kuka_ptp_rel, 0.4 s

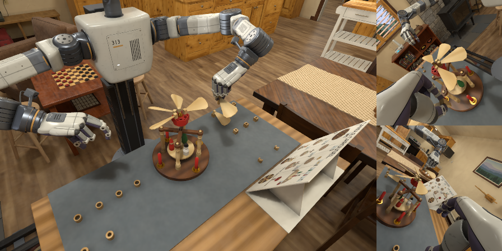R joints 70 80 -61 101 133 -56 -52, 517 -305 292, 19 36 -91, 43 81 41, 70, tips 15 4 124, 24 89 125, 7 89 126, -10 40 66, -21 39 60. L joints 104 36 -97 71 136 -81 -71, 581 145 294, -1 -2 -100, 24 97 -3, 1, tips 15 -35 124, 17 -57 126, 7 -45 63, -10 -42 56, -22 -42 51. Torso joints 708. Base. Camera 1019 -356 746, -57 46 -68, 61 79 2

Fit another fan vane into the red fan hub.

R: PTP_REL {A1 0.02, A2 -0.02, A3 0.00, A4 0.04, A5 -0.06, A6 0.02, A7 0.07}
R: GRIP(70.2)
L: PTP_REL {A1 0.68, A2 -9.78, A3 1.96, A4 -0.44, A5 0.31, A6 2.39, A7 2.45}
L: GRIP(0.4)
